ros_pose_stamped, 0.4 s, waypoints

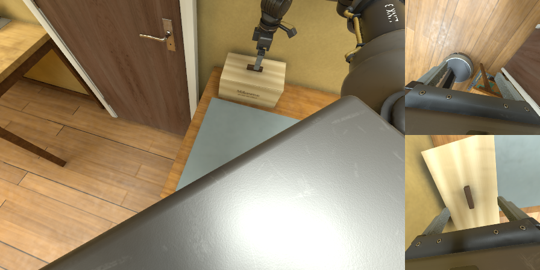R 553 -559 207, 0 0 -100, -71 71 0, 110. L 412 371 317, 0 0 -100, 84 -54 0, 110. Base. Head -30 62. Camera 107 -32 740, 41 -23 -88, -50 -87 0
right_pose: {position: {x: 0.5533, y: -0.5589, z: 0.2069}, orientation: {x: -0.382, y: 0.924, z: -0.001, w: 0.002}}
right_gripper: {position: 0.1097}
left_pose: {position: {x: 0.4118, y: 0.3707, z: 0.3171}, orientation: {x: -0.878, y: -0.479, z: 0.001, w: 0.000}}
left_gripper: {position: 0.1100}
base: {forward: 0.0000, left: 0.0000, turn_left: 0.000}
head: {pan: -0.522, tilt: 1.082}

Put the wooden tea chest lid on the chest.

right_pose: {position: {x: 0.5120, y: -0.5343, z: 0.2539}, orientation: {x: -0.382, y: 0.924, z: 0.000, w: 0.001}}
left_pose: {position: {x: 0.4114, y: 0.3708, z: 0.3177}, orientation: {x: -0.878, y: -0.479, z: 0.000, w: 0.000}}
